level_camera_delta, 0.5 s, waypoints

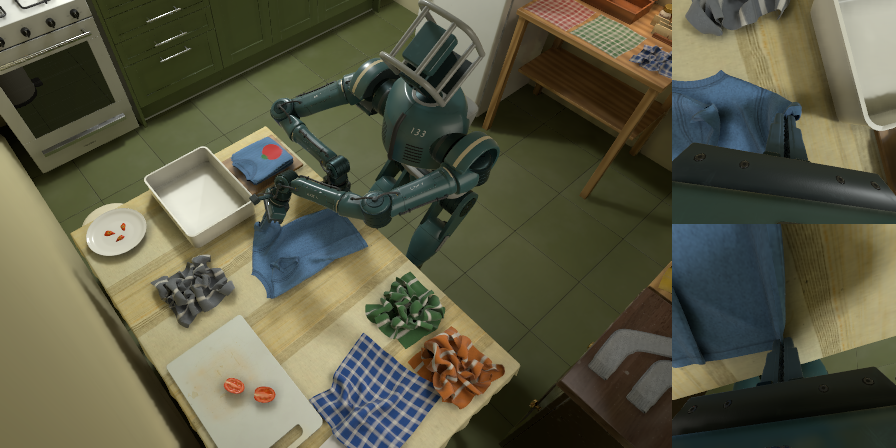R 12 1384 1057, -1 100 3, -56 -3 83, 3. L -230 1340 943, -42 89 -14, -24 4 97, 3. Base. Camera 2180, 1 82 58, 100 -1 0

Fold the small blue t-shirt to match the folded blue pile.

R510493486508500507501 L526481456507481495501 B499500500
